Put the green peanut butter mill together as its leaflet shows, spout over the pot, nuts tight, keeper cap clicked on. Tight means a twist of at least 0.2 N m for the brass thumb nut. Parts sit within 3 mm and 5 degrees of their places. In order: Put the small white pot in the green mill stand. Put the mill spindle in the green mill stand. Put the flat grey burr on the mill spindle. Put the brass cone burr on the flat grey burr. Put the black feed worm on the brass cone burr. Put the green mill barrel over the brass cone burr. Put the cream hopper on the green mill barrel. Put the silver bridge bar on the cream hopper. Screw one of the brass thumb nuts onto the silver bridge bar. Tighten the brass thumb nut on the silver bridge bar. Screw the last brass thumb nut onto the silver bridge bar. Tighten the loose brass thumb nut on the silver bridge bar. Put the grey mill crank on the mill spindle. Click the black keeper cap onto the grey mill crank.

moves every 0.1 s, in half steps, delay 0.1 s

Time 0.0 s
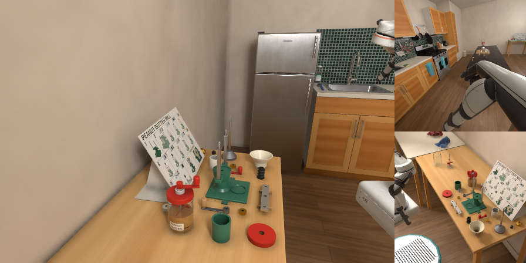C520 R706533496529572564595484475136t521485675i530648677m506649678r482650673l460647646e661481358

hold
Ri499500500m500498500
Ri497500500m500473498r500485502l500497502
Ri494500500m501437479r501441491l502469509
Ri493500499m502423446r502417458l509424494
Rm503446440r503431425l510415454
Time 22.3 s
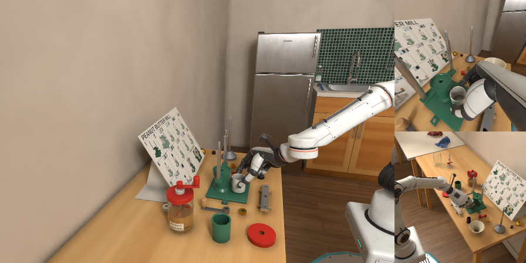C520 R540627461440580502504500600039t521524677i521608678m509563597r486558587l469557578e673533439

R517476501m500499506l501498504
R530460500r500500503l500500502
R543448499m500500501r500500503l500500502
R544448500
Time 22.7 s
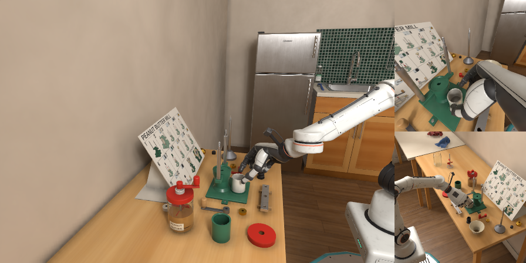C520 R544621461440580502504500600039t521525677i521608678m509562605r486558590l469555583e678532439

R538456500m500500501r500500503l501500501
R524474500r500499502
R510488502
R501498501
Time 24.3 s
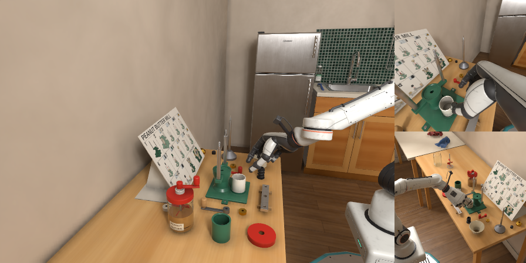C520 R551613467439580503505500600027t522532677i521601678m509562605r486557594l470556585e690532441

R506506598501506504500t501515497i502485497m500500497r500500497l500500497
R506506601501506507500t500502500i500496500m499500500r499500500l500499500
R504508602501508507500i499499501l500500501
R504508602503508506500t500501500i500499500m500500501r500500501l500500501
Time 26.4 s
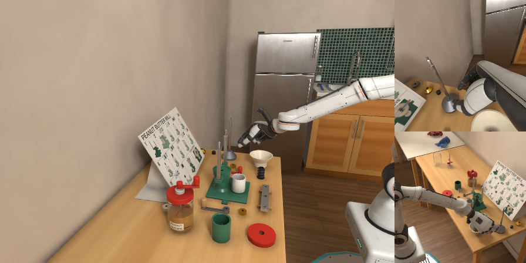C520 R553621536431571514520500598017t521539677i522593678m508562606r486557593l470555585e674533446

R457512510
R454512509m499499500
R461510508
R471506507i500501500m499500500
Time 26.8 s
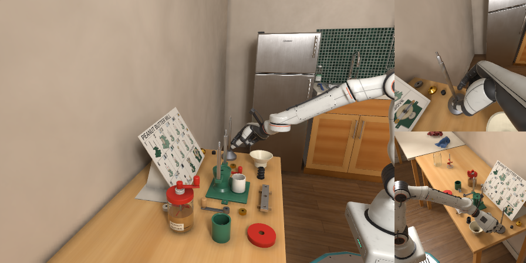C520 R543624538431571514520500598017t521539677i524593678m507562606r486557593l470555585e666534450

R484502504m499500500
R497498500i501501500m499500500
Rm499500500
Ri501501500m499500500
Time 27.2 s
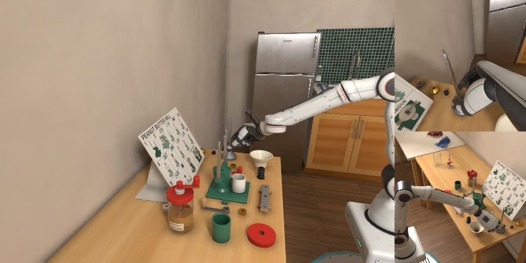C520 R540624539431571514520500598017t521539677i525593678m506562606r486557593l470555585e662536452

Rm499500500
Ri501501500
Rm499500500
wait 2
Rt500506500i499499500
hold
Rt500506500
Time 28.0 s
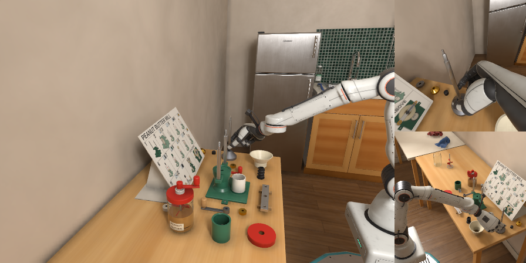C520 R540624539431571514520500598014t521542677i526593678m505562606r486557593l470555585e662535452

Rt500505500i500498500m499500500
Rt500505500
Rt500505500m499500500
Rt500505500i500498500m499500500
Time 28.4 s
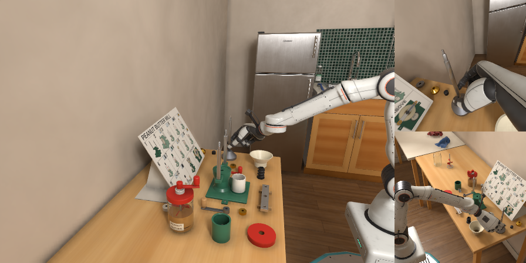C520 R540624539431571514520500598006t521549677i527592678m504562606r486557593l470555585e662535452

Rt500505500i501498500m498500500
Rt500505500
Rt500500499i501498500
R503498500m499500500
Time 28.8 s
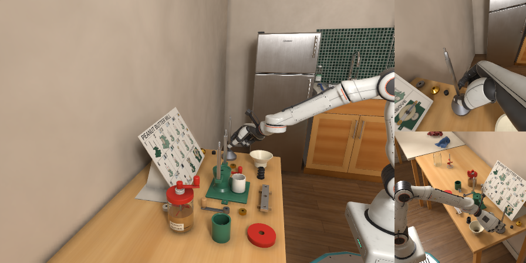C520 R540624539431571514520500598001t522553677i529590678m503562605r486557594l470555585e662535452

Rm498500500
Rt500499500i501498500
Rt500498501
R501498499i500496500
Rt500499500
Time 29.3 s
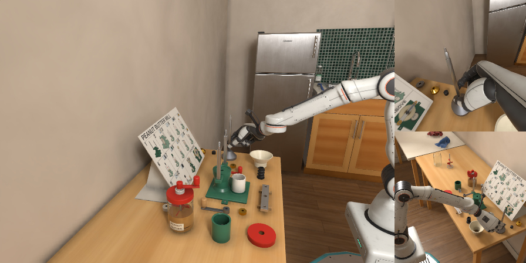C520 R541624539431571514520500598003t521550677i531588679m501561605r486557594l470555585e662535452

Ri500496500
Ri500495500
hold
Ri500495499
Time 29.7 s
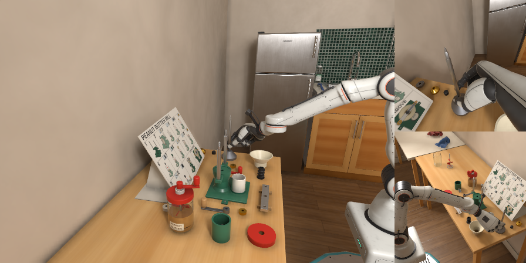C520 R541624539431571514520500598001t521550677i531583679m501561605r486557594l470555585e662535452

Ri500495499
Rr499500500
Ri498497500m501500500
Ri497497500m502500500
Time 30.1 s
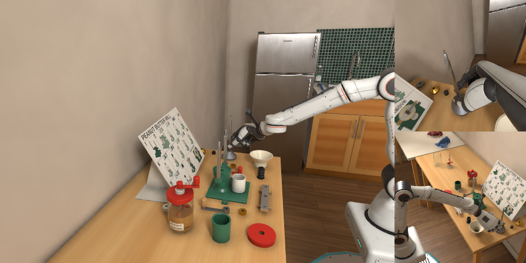C520 R541624539431571514520500598000t521550677i531579678m501561605r485557594l470555585e662535452

Rt500504499i496500499m503500500
Rt501508498i498496498m503500497r501500497l500501497
Ri498496498m503499495r501500496l501500496
Ri499495498m502499495r500500496l501501496
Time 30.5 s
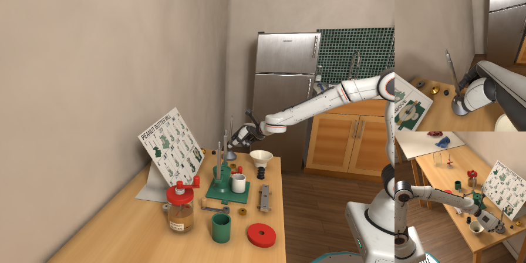C520 R540624539431571514520500598000t521551676i527579678m505562604r486557592l470556583e662535452

Rt500506499i499494498m502500495r500500496l501501496
Rm501500495r500500496
Rt500506498i499493498m501500496r500501496l501501497
Rt500507497i500492497m501500496r500501496l500501497
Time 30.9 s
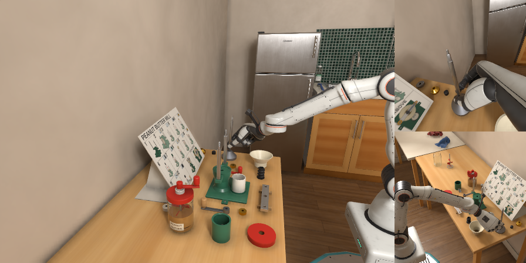C520 R540624539431571514520500598000t521552677i526579678m507561597r486557587l470557578e662535452

Rt500509497i500491497m501500496r500501496l500501497
R503488500t501511497i501489496m501500496r500501496l500501497
R503468500t500513496i500488495m501501496l500501497
R503446497t501514496i501487495r499502497
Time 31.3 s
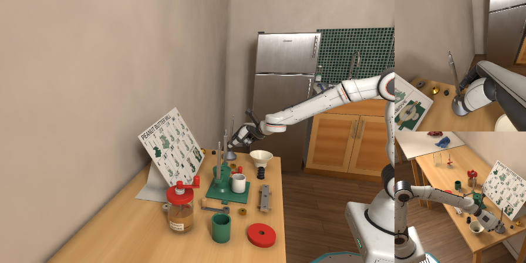C520 R540623539431571514520500598000t519552676i525578678m509561592r486558582l469559574e663535452

R503432494i501487495m500502498l500501498
R505434479t504510497i501493498m500502499r499502499
R506438454501498499500r500502499
R509448427t502496502i498508502m500498516r500497514l501496512
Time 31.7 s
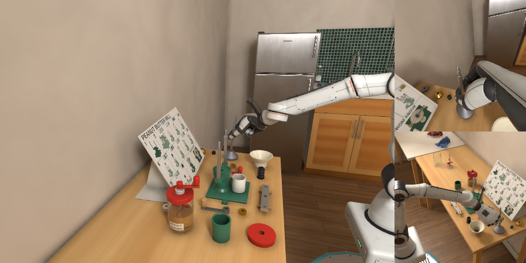C520 R541610536431571515520500598000t520558674i524573676m509564589r485560580l469560572e668534449

R512458404500502500500t501497501i499503501
R511472394500504500500t502504499i500496499m500499509r500498508l501498507
R511482394499504499500t501511496i502486495m500500496r500501496l501501497
R507492434t501511496m500500495r500500496l501501496
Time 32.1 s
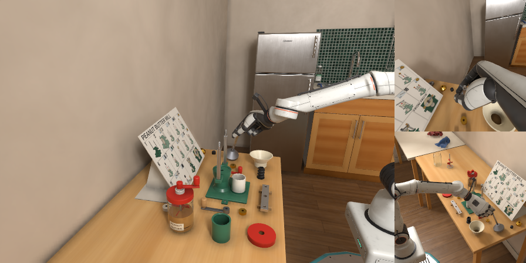C520 R543602515431571517523499597000t521558675i523576677m509561603r486557592l469556583e677532442

Rt501510497i502489496m500500495r500500496l501501497
R499502501497500500500m500500496r500501496l501501497
Rt501509498i501491497m500500496r500501496l501501497
Rt501500500i500498500m500500496r500501496l500501497
